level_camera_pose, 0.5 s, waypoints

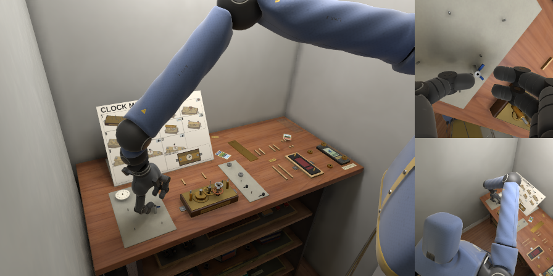R -158 711 717, 13 96 25, 45 -28 85, 25, tips 0 -25 159, 15 23 160, -15 23 160. Base. Camera 1630, 2 53 85, 100 -4 0
R460678429513596525545472585025t500500500i500500500m500500500 B500500500

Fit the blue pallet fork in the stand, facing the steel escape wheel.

R461685429512596525542472587025
